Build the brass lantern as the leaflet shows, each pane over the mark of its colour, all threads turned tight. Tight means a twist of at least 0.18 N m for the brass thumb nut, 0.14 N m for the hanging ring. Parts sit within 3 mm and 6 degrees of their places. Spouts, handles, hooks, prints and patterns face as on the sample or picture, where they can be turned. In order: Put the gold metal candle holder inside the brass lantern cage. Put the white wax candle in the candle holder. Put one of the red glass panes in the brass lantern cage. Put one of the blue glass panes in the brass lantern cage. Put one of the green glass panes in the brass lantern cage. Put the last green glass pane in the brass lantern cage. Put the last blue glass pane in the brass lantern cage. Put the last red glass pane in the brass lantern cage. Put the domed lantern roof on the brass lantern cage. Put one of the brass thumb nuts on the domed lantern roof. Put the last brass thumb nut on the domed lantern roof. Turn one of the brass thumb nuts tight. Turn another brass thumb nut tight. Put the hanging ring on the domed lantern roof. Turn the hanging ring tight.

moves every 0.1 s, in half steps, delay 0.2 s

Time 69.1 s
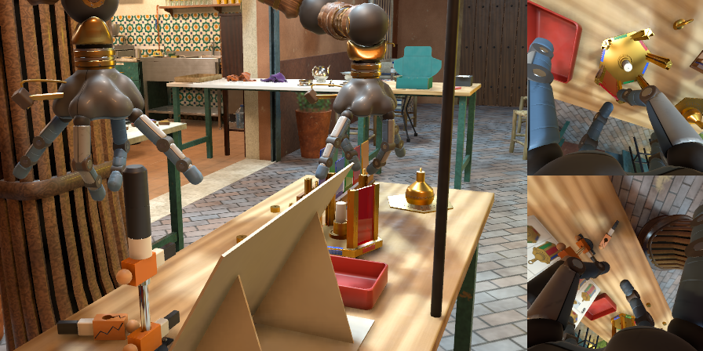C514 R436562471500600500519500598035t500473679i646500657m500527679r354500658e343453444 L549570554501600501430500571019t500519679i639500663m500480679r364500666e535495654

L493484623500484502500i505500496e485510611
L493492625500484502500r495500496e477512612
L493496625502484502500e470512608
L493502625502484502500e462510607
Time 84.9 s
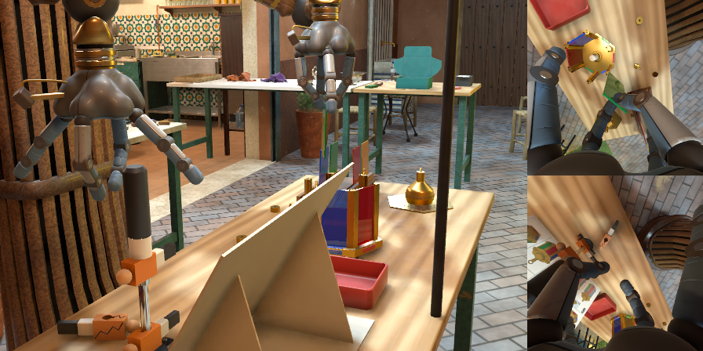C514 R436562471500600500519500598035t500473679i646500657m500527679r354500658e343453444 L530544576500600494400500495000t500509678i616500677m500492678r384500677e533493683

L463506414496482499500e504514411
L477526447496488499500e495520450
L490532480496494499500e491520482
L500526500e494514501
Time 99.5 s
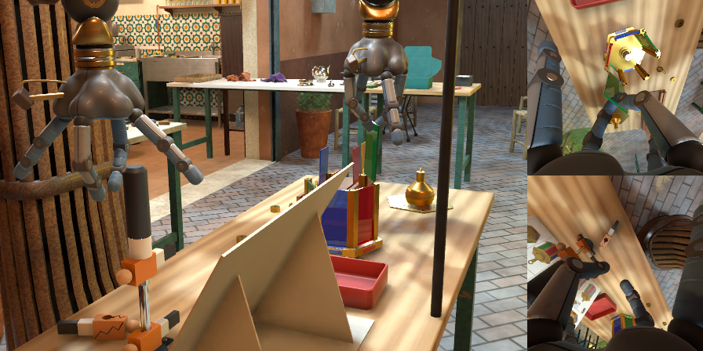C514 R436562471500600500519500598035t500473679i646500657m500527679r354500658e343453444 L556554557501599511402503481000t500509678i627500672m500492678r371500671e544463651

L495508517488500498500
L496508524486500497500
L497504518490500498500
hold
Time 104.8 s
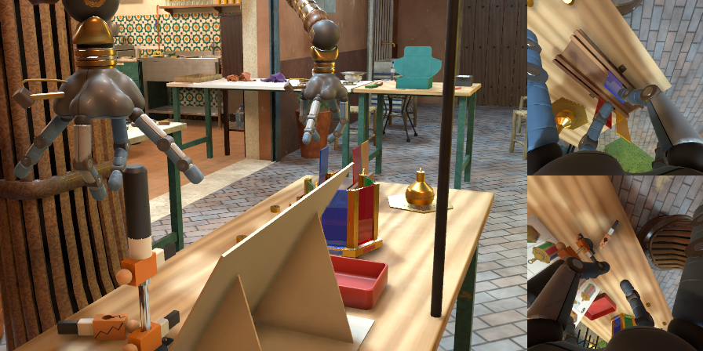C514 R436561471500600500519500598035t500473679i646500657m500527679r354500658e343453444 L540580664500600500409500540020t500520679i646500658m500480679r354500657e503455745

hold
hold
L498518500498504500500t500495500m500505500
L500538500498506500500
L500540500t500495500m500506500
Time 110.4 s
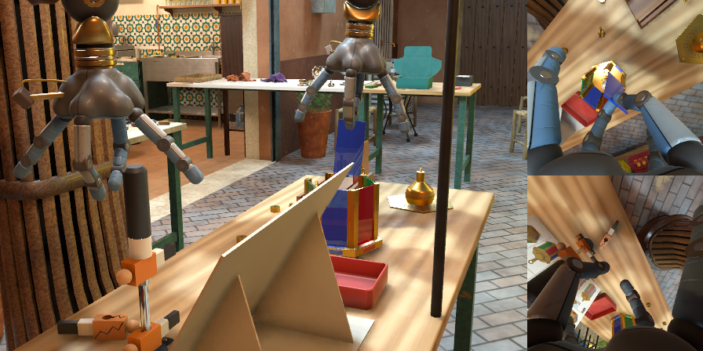C514 R436562471500600500519500598035t500473679i646500657m500527679r354500658e343453444 L545555572494600500531502595000t500509678i616500677m500492678r384500677e545447670

hold
hold
hold
L499522504
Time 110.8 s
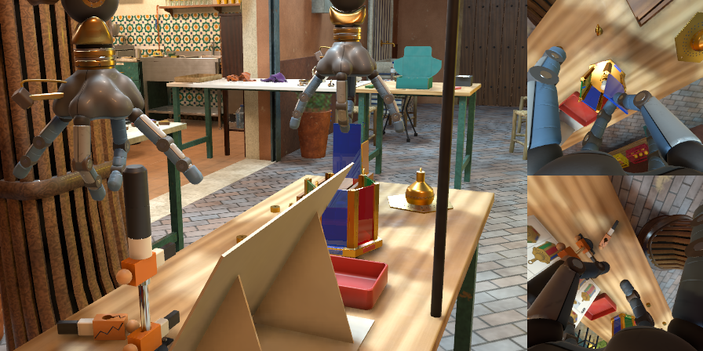C514 R436562471500600500519500598035t500473679i646500657m500527679r354500658e343453444 L543556573500600499531501595000t500509678i616500677m500492678r384500677e545447671

L497546504e501530486
L497562504e500536488
L500568502e499544484
L498572502e498546487
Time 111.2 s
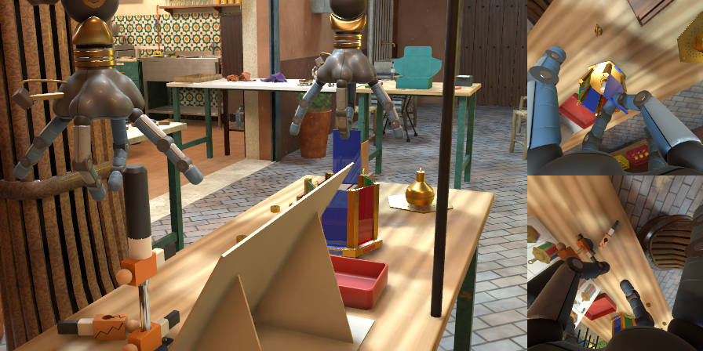C514 R436561471500600500519500598035t500473679i646500657m500527679r354500658e343453444 L543563573499600499531501595000t500509678i616500677m500492678r384500677e545452669

L498570502e497546485
L499558504e496540487
L499544504e496534489
L497530504e497524493
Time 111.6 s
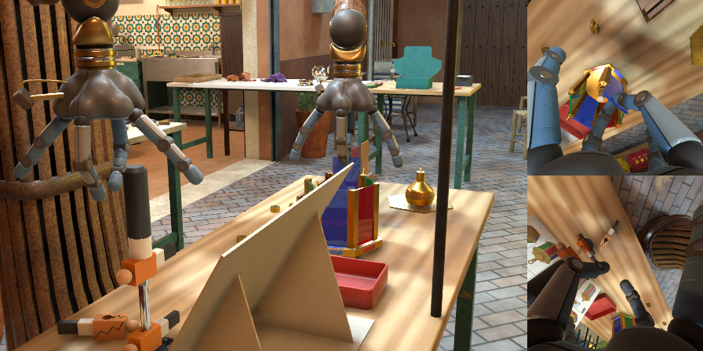C514 R436561471500600500519500598035t500473679i646500657m500527679r354500658e343453444 L543579572499600499531501595000t500509678i616500677m500492678r384500677e544461666

L497520504e499512496
hold
hold
hold
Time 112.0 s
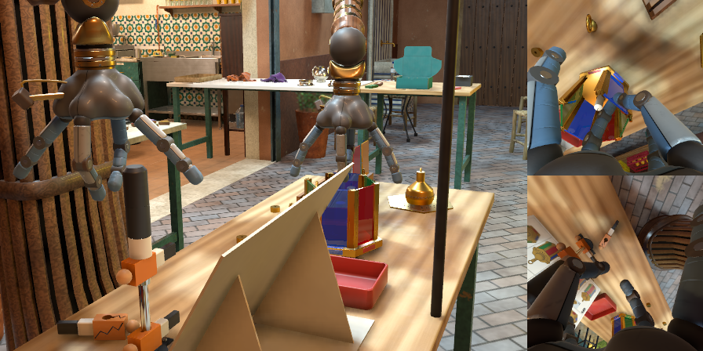C514 R436562471500600500519500598035t500473679i646500657m500527679r354500658e342453444 L543585572499600499531501595000t500509678i616500677m500492678r384500677e544465665

L499500504t500483489i499500500m500526481
Lt500494497m500509495
Lt500501500i501500500m500499500
L500494502t500501500i501500500
L500468502t500502499m500499499
L499438506498498500500t500502499m500499499
L502434523500490500500t500506500i505500497m500494500r494500497e503458529
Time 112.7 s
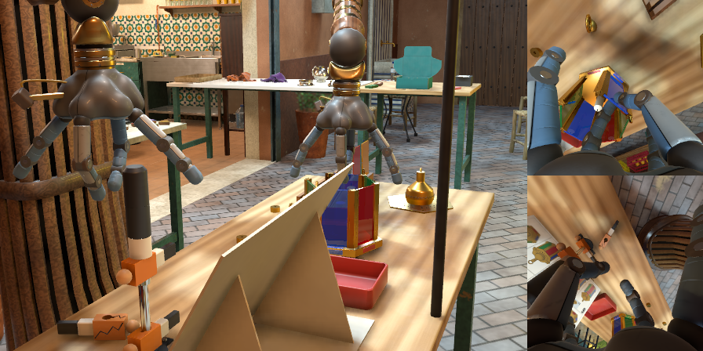C514 R436562471500600500519500598035t500473679i646500657m500527679r354500658e343453444 L543583572499600499531501595002t500511678i617500677m500489678r384500677e544463666

L506450544500478500500t500508501i516500491m500491501r483500491e499468540
L516468576500464500500i517500490r483500490e492478568
L525480608500454500500i516500490m500495501r484500489e484478599
L529488627500448502500i513500491r487500490e475482611
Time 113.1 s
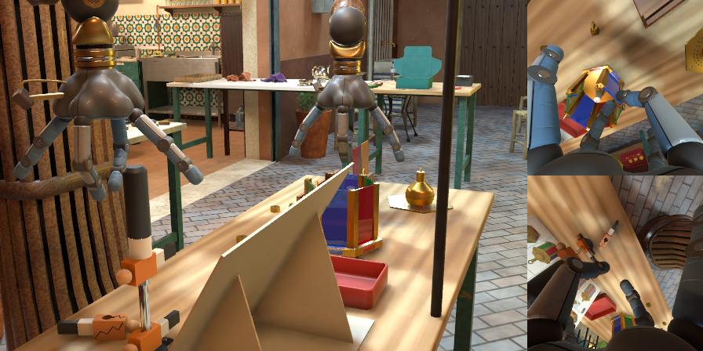C514 R436562471500600500519500598035t500473679i646500657m500527679r354500658e343453444 L545571581500600498515501599017t500519678i630500669m500482678r370500670e544455677

L527494631502444502500i511500492r489500491
L528498631502444500500i507500494r492500494
L527502631502444500500e454498603
L527506629502444502500e452494595
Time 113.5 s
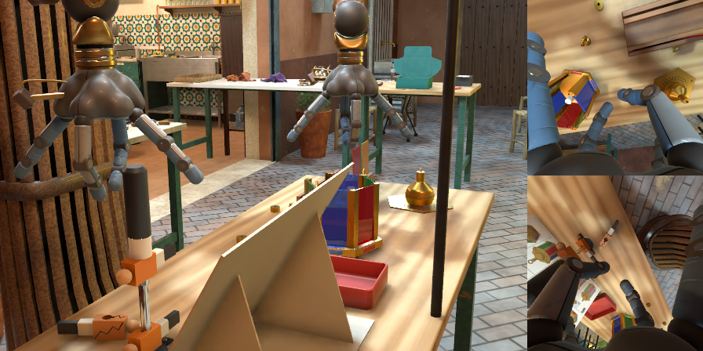C514 R436561471500600500519500598035t500473679i646500657m500527679r354500658e342454444 L551570609501600499474501597020t500520678i644500659m500480679r356500659e536453703

L527508629500444502500e446496592
L527514629502444500500i501500499e443504587
L527516629502444500500e443504579
L526520625502446500500e447504565
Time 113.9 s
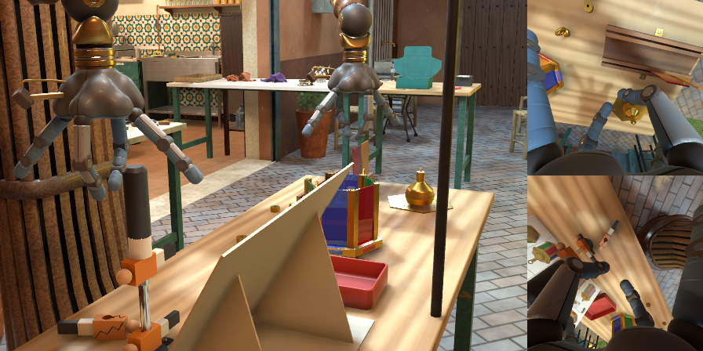C514 R436562471500600500519500598035t500473679i646500657m500527679r354500658e343453444 L558572637500600499436501577020t500520678i645500658m500480679r354500658e524452724

L525526617502450500500e451514554
L518530587500460500500e462520538
L510530555500472500500
L503518525502486498500
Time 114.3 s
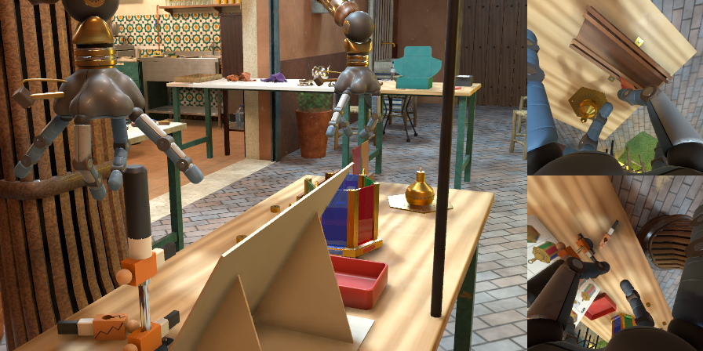C514 R436561471500600500519500598035t500473679i646500657m500527679r354500658e343453444 L563578662499600499412500548020t500520678i646500657m500480679r354500658e513454737

L501506506502496498500
L498498500
hold
hold
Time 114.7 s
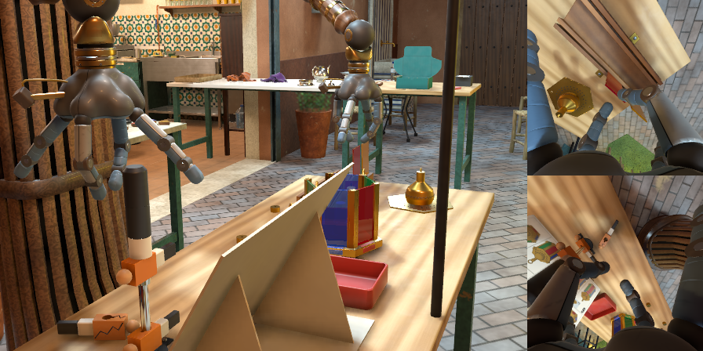C514 R436561471500600500519500598035t500473679i646500657m500527679r354500658e343453444 L564580665500600500409500542020t500520678i646500657m500480679r354500658e511456738

hold
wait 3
L498498498
hold
hold
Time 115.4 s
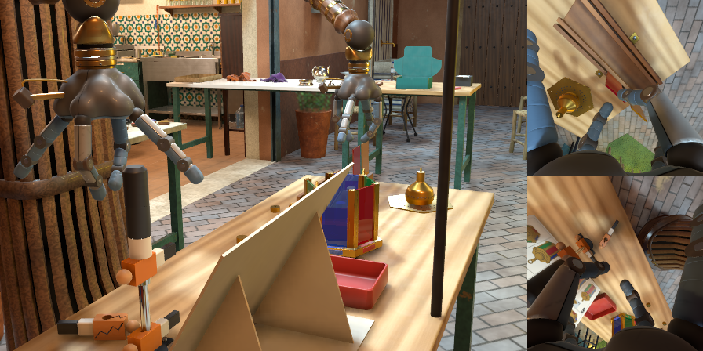C514 R436561471500600500519500598035t500473679i646500657m500527679r354500658e343453444 L564580665500600500409500542020t500520678i646500657m500480679r354500658e512456738

hold
L496518501t500496501m500505500
L495538503500502500500
L498540502t500495500m500506500
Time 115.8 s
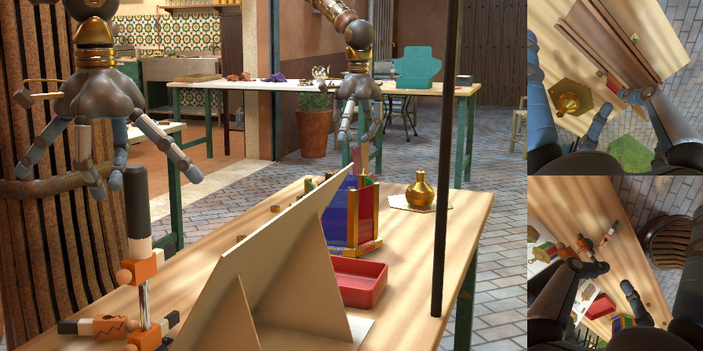C514 R436561471500600500519500598035t500473679i646500657m500527679r354500658e343453444 L563583665500600500409500542016t500518679i646500657m500482679r354500658e512457738

L498528500500502500500t500494500m500506500
L498514502t500494500m500506500
Lt500494499m500506499
Lm500505499
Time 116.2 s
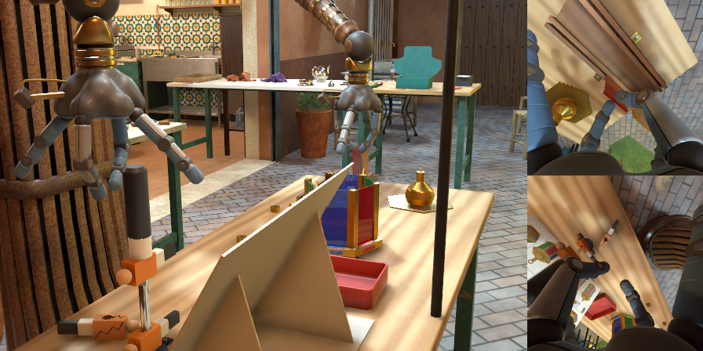C514 R437561471500600500519500598035t500473679i646500657m500527679r354500658e343453444 L563588665499600500410499544004t500511679i646500657m500488680r354500658e512462736

L498498500t500491494i497500503m500515491r502500501
Lt500482488i493500506m500527481r505500504
L500492500t500476483i492500506m500535472r508500506
L500466502i492500506r508500506e504476501
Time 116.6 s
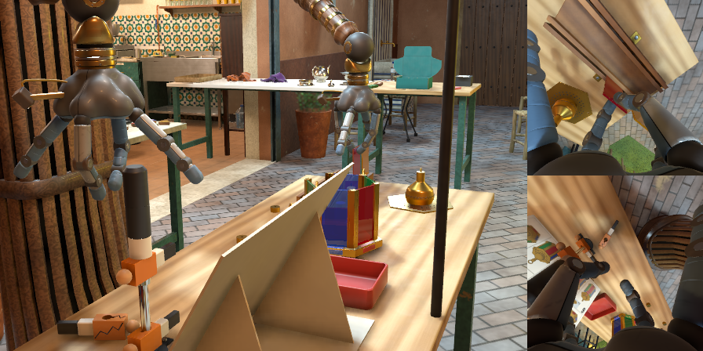C514 R436561471500600500519500598035t500473679i646500657m500527679r354500658e343453444 L563588665500600500410500544000t500509678i643500660m500491679r357500660e512462736

L496440497i492500506r508500506e503456505
L490432480498502500500i492500505r508500505e506458499
L481436458498506500500i492500505r508500505
L472440430498510502500i492500505r508500505
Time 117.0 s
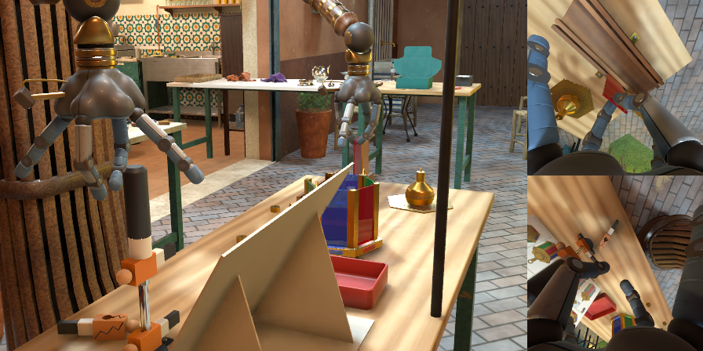C514 R436561471500600500519500598035t500473679i646500657m500527679r354500658e343453444 L562577662500600499411500545000t500508678i631500669m500492678r368500668e512455738

L467442406498512502500i492500505r508500505e538480460
L463446393498512502500i491500505r508500505e546482450
L459450391498512502500i491500504r509500504e549482442
L459452393497514504500i493500503r508500504e547486442
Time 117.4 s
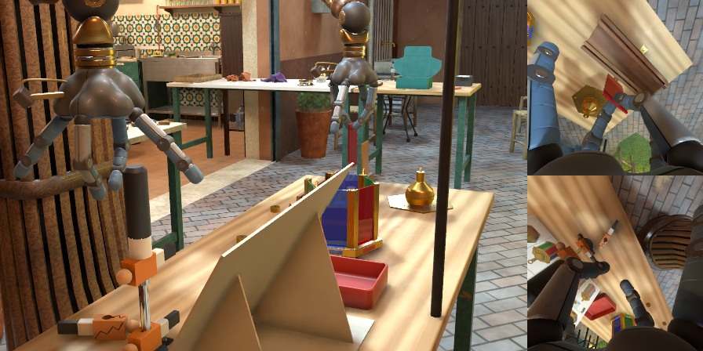C514 R436561471500600500519500598035t500473679i646500657m500527679r354500658e343453444 L556566644499600498414500551000t500508678i623500674m500492678r376500673e518449731

L459454393497514504500e549490434
L457458390498512502500e550496428
L458460388496512501500e547500421
L458460388495514503500e546500417
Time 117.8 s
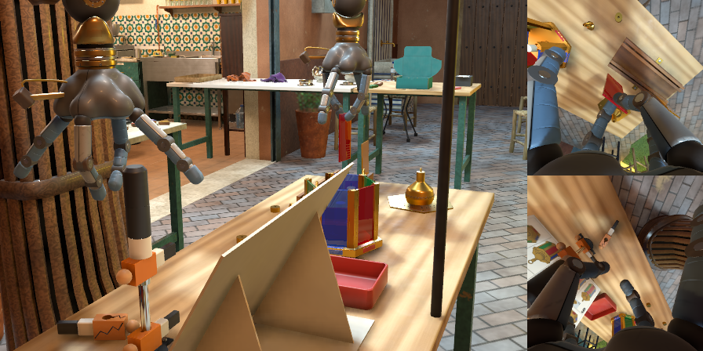C514 R436562471500600500519500598035t500473679i646500657m500527679r354500658e343453444 L546555617498600497420500560000t500508678i616500677m500492678r384500677e529446717

L460462389497514504500e545500413
L460466389497512504500e542504404
L460468389498512502500e539504401
L457474390496512501500e533504400
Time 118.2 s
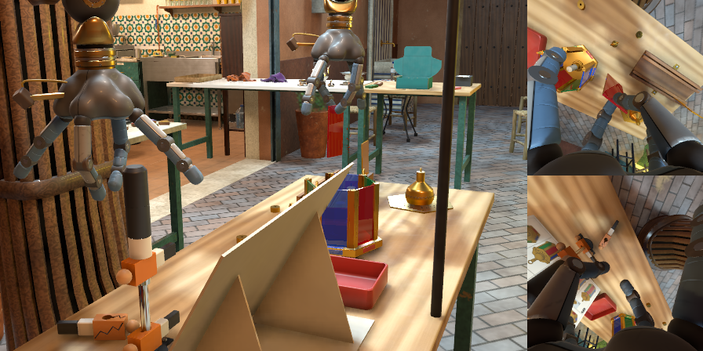C514 R436562471500600500519500598035t500473679i646500657m500527679r354500658e343453444 L539548595495600496426499567000t500508678i616500677m500492678r384500677e538446698

L460482399496512501500e526504403
L470496423498510502500
L481510452498506502500
L492520478
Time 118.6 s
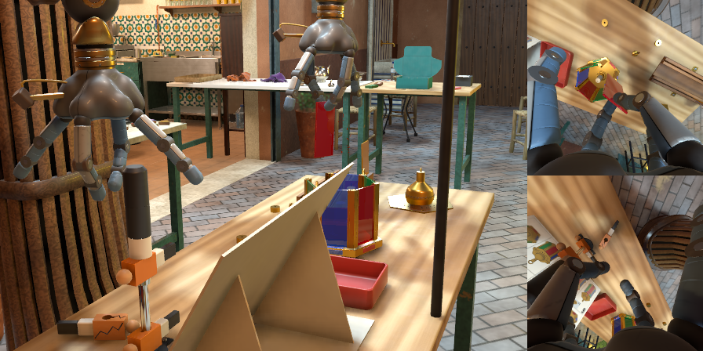C514 R436562471500600500519500598035t500473679i646500657m500527679r354500658e343453444 L531545573494600495432499573000t500508678i616500677m500492678r384500677e544447677

L496520497
L499512506
hold
L500500502
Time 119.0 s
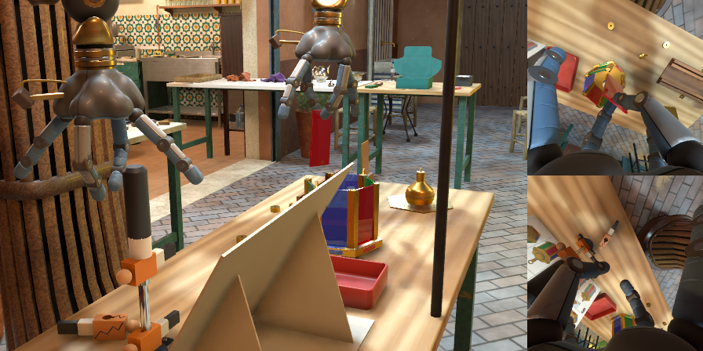C514 R436561471500600500519500598035t500473679i646500657m500527679r354500658e343453444 L530549570493600494433500574000t500508678i616500677m500492678r384500677e544450674

hold
hold
L499498504
hold
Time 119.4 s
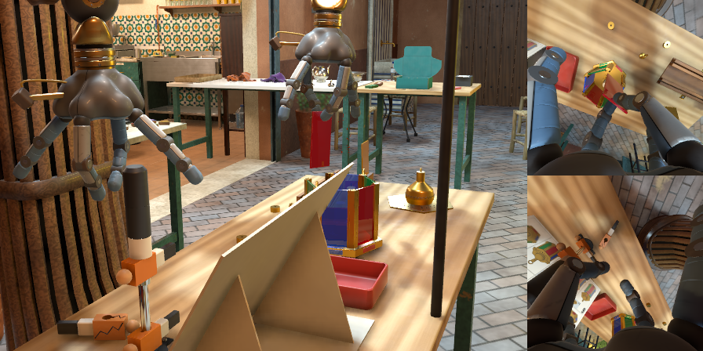C514 R436562471500600500519500598035t500473679i646500657m500527679r354500658e343453444 L530549570494600494433500574000t500508678i616500677m500492678r384500677e544450674

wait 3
L499498504
L499498506
hold
hold
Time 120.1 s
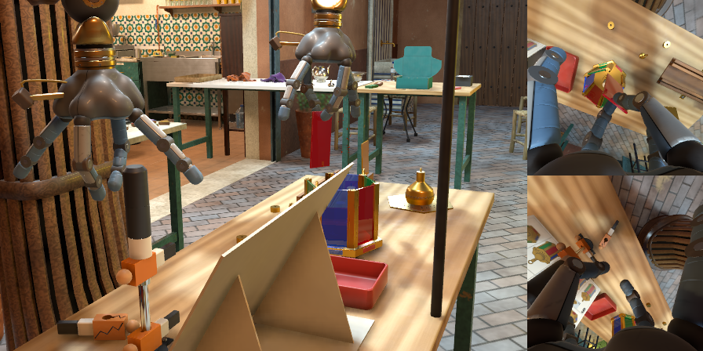C514 R436562471500600500519500598035t500473679i646500657m500527679r354500658e343453444 L530549570494600494433500574000t500508678i616500677m500492678r384500677e544450675

hold
L498510502502502502500
L494520501504502503500
L496520501
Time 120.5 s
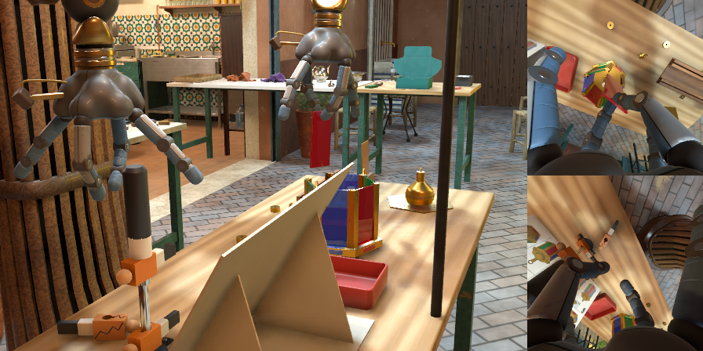C514 R436561471500600500519500598035t500473679i646500657m500527679r354500658e343453444 L529551570492600495433499574000t500508678i616500677m500492678r384500677e544451674

L498514502
L501510506
L502508509e500498498
L499506504500500498500e502494490
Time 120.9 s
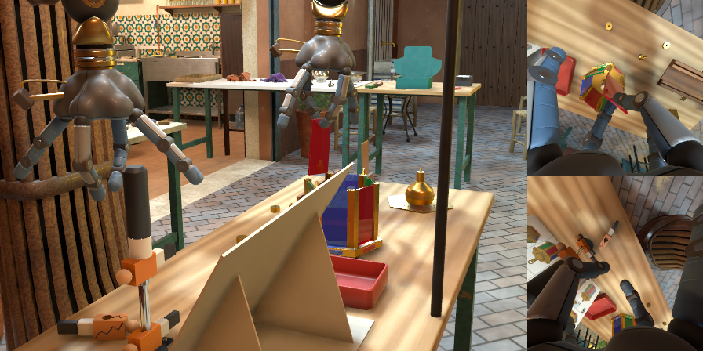C514 R436562471500600500519500598035t500473679i646500657m500527679r354500658e343453444 L529554570492600496433498574000t500508678i616500677m500492678r384500677e544454673

L494506497503500494500e503498474
L487508492508500491500
L486510489510500490500
L489506494
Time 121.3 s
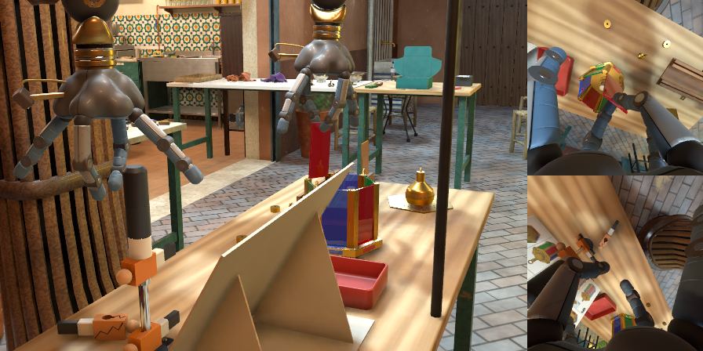C514 R436562471500600500519500598035t500473679i646500657m500527679r354500658e343453444 L528556569497600500433498574000t500508678i616500677m500492678r384500677e545452669

hold
hold
hold
hold
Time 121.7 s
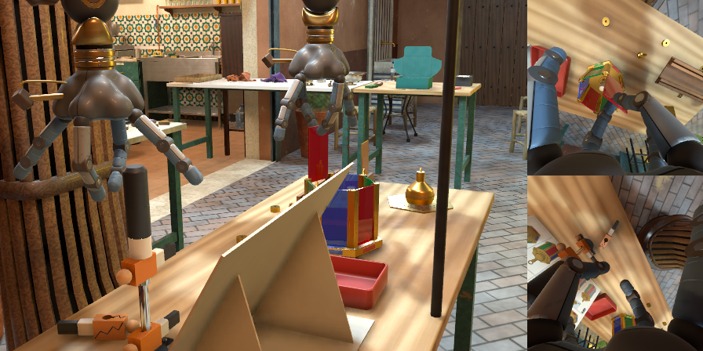C514 R436562471500600500519500598035t500473679i646500657m500527679r354500658e343453444 L527557568499600502433498574000t500508678i616500677m500492678r384500677e545452665

hold
L498522502
L498546502
L500562502e498538489
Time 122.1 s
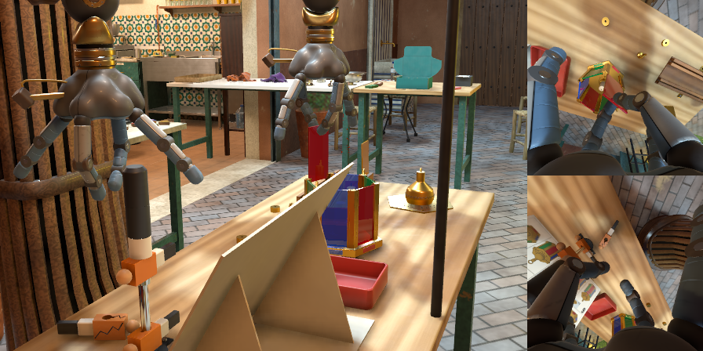C514 R436562471500600500519500598035t500473679i646500657m500527679r354500658e343453444 L527558569499600502433498574000t500508678i616500677m500492678r384500677e545453665

L499568504e497538485
L499572504e495544483
L497570504
L497558504
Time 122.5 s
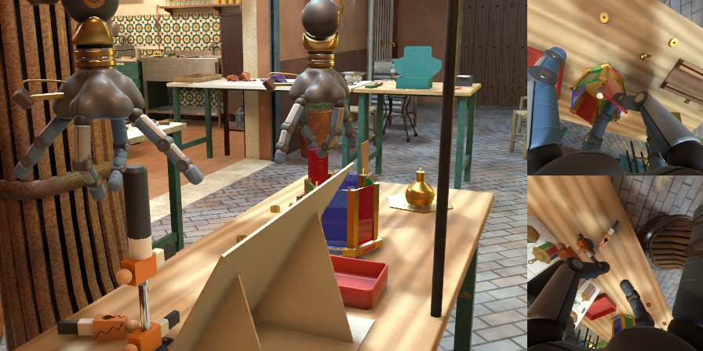C514 R436562471500600500519500598035t500473679i646500657m500527679r354500658e343453444 L528573568498600502433497574000t500508678i616500677m500492678r384500677e545462662

L498544502
L499530504
L499518504
L500508502
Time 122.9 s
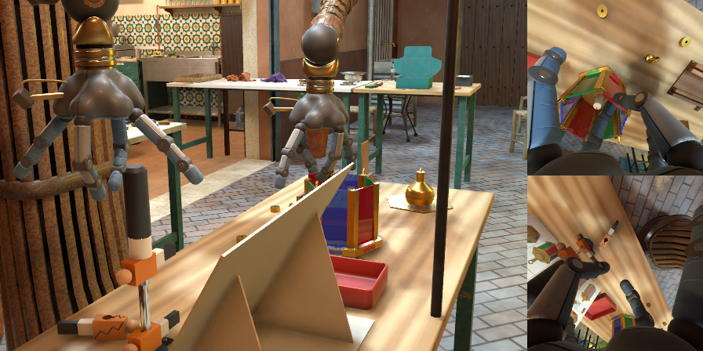C514 R436562471500600500519500598035t500473679i646500657m500527679r354500658e343453444 L527585568498600502433498574000t500508678i616500677m500491678r384500677e543469661

hold
hold
Lt500482488m501526481
L499500504500502500500t500494497m500510495
Lt500501500m500499500
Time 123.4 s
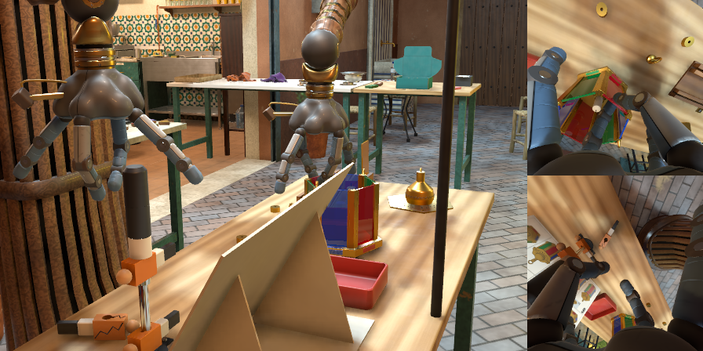C514 R436562471500600500519500598035t500473679i646500657m500527679r354500658e343453444 L527585568498600502433498574000t500508678i616500677m500492678r384500677e543470661

L500496502t500501500
L500480502t500502499m500499499e503486494
L499462504t500502499m500498499e506470501
L499452504t500505499i505500498m500494499r494500497
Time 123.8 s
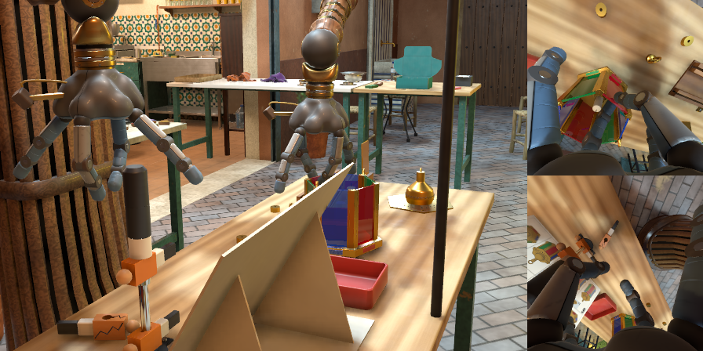C514 R436562471500600500519500598035t500473679i646500657m500527679r354500658e343453444 L528582568499600502434498575003t500511678i616500677m500489679r384500677e543469661

L497456504500498500500t500508500i517500491m500491500r484500491
L498474502t500507501i520500488r480500488
Li519500488m500495501r480500487
L500500502i513500491r485500490
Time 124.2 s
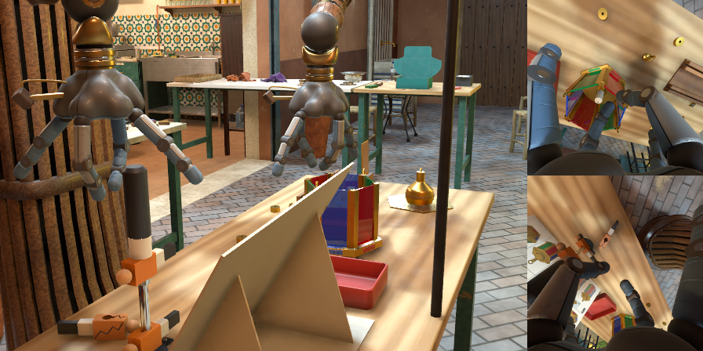C514 R436561471500600500519500598035t500473679i646500657m500527679r354500658e343453444 L527575568499600502433498574018t500519678i633500667m500481678r367500667e544463662

Li509500493r491500493
Lt500501501
Lt500513505i497500502m500487505r503500503
Lt500542509i485500510m500458509r513500509
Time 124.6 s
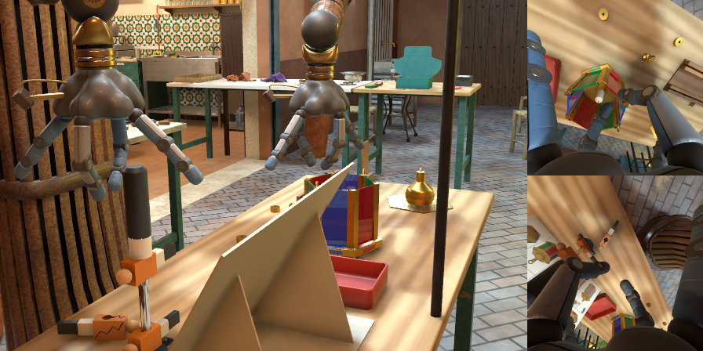C514 R436562471500600500519500598035t500473679i646500657m500527679r354500658e343453444 L528575568499600502433498574021t500520679i644500660m500480679r358500661e544464662

Lt500559506i474500515m500430504r524500514
Lt500567496i480500511m500430497r527500514
Lt500546492i484500506m500450491r519500508
Lt500528492i491500503
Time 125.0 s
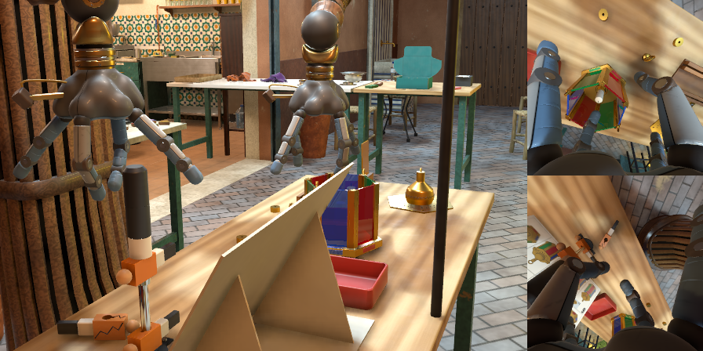C514 R436562471500600500519500598035t500473679i646500657m500527679r354500658e343453444 L527575568499600502433498574167t500593685i617500677m500406685r384500677e544464662

Lt500512496
Lr501500501
Lt500501499
L501496504t500493500i497500500m500503500r504500500
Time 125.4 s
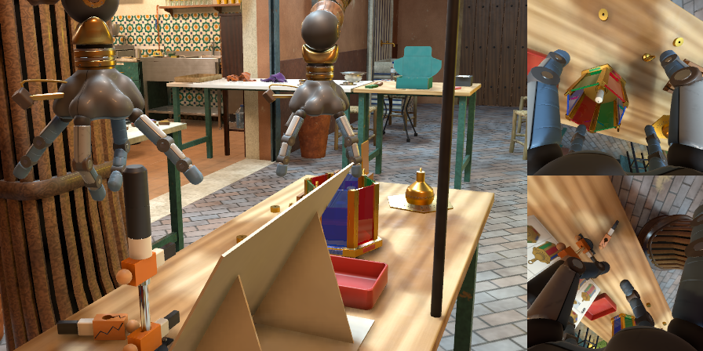C514 R436562471500600500519500598035t500473679i646500657m500527679r354500658e343453444 L527575568499600502433498574195t500611679i610500679m500391679r390500678e544464662

L510480512t500487500i491500500m500509500r510500500
L522466522t500488500i488500500m500512500r512500500
L543468543t500491500i489500500m500511500r511500500e501472541
L564478561t500494500i489500500m500511500r511500500e498474557
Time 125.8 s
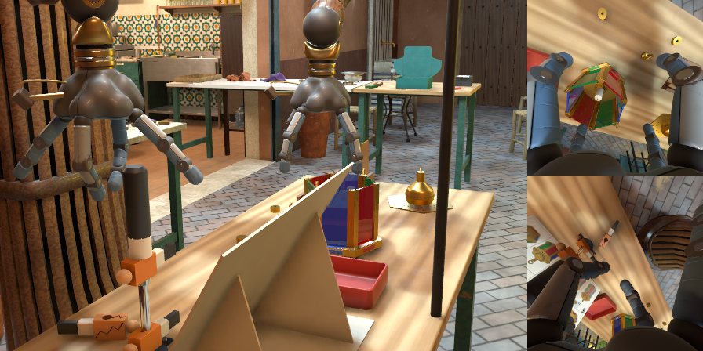C514 R436562471500600500519500598035t500473679i646500657m500527679r354500658e343453444 L530572570499600502433498574180t500599679i601500679m500400679r400500679e545461665

L577488569498498500500t500495500i489500500m500511500r511500500e494480566
L580498572t500495500i489500500m500511500r511500500e491490561
L578504571t500494500i489500500m500511500r511500500e489494557
L578508571t500492500i489500500m500511500r511500500e488500553
